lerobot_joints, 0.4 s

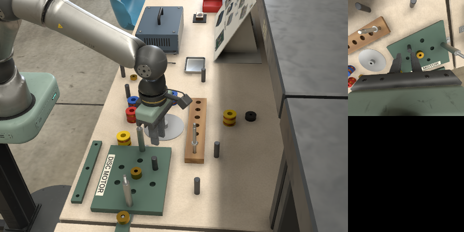R joints 39 38 24 79 -16 65 7, 589 -239 134, 1 -1 -100, -34 -94 0, 23. Torso joints 523. Camera 726 -932 782, -10 76 -64, 99 10 -4
{"j1.pos": 38.8, "j2.pos": 38.4, "j3.pos": 24.2, "j4.pos": 79.0, "j5.pos": -16.3, "j6.pos": 65.4, "j7.pos": 7.3, "grip.pos": 21, "t1.pos": 523.4}

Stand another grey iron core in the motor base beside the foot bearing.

{"j1.pos": 30.3, "j2.pos": 44.8, "j3.pos": 23.3, "j4.pos": 61.4, "j5.pos": -17.1, "j6.pos": 74.4, "j7.pos": 10.6, "grip.pos": 31, "t1.pos": 523.3}
